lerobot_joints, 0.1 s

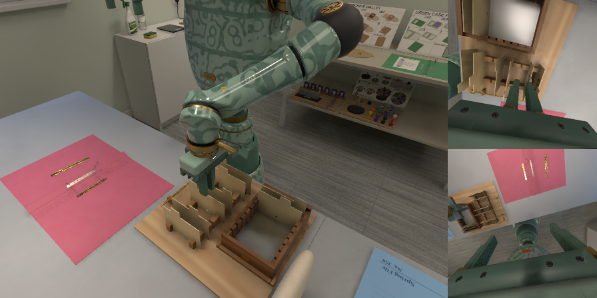R joints 128 17 -98 92 -94 111 -143, 410 -35 1269, 0 0 -100, 0 -100 0, 110. L joints 91 46 -115 85 111 -75 -27, 493 309 926, -1 0 -100, 100 5 -1, 14. Torso joints 410. Base. Camera 802 623 1389, -60 -51 -62, -65 76 0
{"right_j1.pos": 127.9, "right_j2.pos": 16.6, "right_j3.pos": -98.5, "right_j4.pos": 92.1, "right_j5.pos": -93.7, "right_j6.pos": 110.8, "right_j7.pos": -142.7, "right_grip.pos": 100, "left_j1.pos": 90.8, "left_j2.pos": 46.3, "left_j3.pos": -114.5, "left_j4.pos": 85.4, "left_j5.pos": 111.2, "left_j6.pos": -75.0, "left_j7.pos": -26.6, "left_grip.pos": 12, "t1.pos": 409.9, "forward.pos": 0.0, "left.pos": 0.0, "turn_left.pos": 0.0}

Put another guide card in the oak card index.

{"right_j1.pos": 127.9, "right_j2.pos": 16.6, "right_j3.pos": -98.5, "right_j4.pos": 92.1, "right_j5.pos": -93.6, "right_j6.pos": 110.8, "right_j7.pos": -142.7, "right_grip.pos": 100, "left_j1.pos": 86.7, "left_j2.pos": 36.7, "left_j3.pos": -113.1, "left_j4.pos": 73.0, "left_j5.pos": 112.6, "left_j6.pos": -73.1, "left_j7.pos": -29.8, "left_grip.pos": 13, "t1.pos": 409.6, "forward.pos": 0.2, "left.pos": 0.2, "turn_left.pos": 0.0}
